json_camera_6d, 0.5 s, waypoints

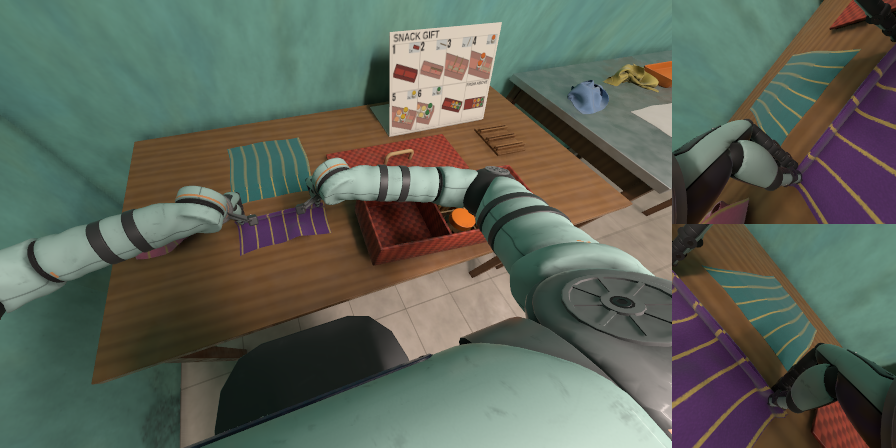R -58 -64 629, -3 52 86, -40 -79 46, 0, tips 11 31 106, 15 41 105, 4 40 106. L -251 -17 592, -4 51 86, 19 85 -50, 0, tips 13 -29 106, 16 -40 105, 4 -41 105. Base. Head -17 52. Camera 544, 4 -51 -86
{"right": {"position": [-0.058, -0.064, 0.629], "rotation": [-0.918, 0.322, -0.231, -0.395, -0.794, 0.463], "gripper": 0.000, "thumb": [0.011, 0.031, 0.106], "index": [0.015, 0.041, 0.105], "middle": [0.004, 0.040, 0.106]}, "left": {"position": [-0.251, -0.017, 0.592], "rotation": [0.981, -0.143, 0.133, 0.191, 0.847, -0.497], "gripper": 0.000, "thumb": [0.013, -0.029, 0.106], "index": [0.016, -0.040, 0.105], "middle": [0.004, -0.041, 0.105]}, "base": [0.000, 0.000, 0.000], "head": [-0.300, 0.902]}

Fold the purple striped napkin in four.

{"right": {"position": [-0.063, -0.070, 0.650], "rotation": [-0.918, 0.322, -0.231, -0.395, -0.795, 0.460], "gripper": 0.000, "thumb": [0.015, 0.051, 0.098], "index": [0.016, 0.030, 0.101], "middle": [0.004, 0.035, 0.102]}, "left": {"position": [-0.257, -0.023, 0.612], "rotation": [0.981, -0.143, 0.132, 0.190, 0.848, -0.494], "gripper": 0.000, "thumb": [0.015, -0.049, 0.099], "index": [0.016, -0.030, 0.100], "middle": [0.004, -0.036, 0.103]}, "base": [0.000, 0.000, 0.000], "head": [-0.299, 0.902]}
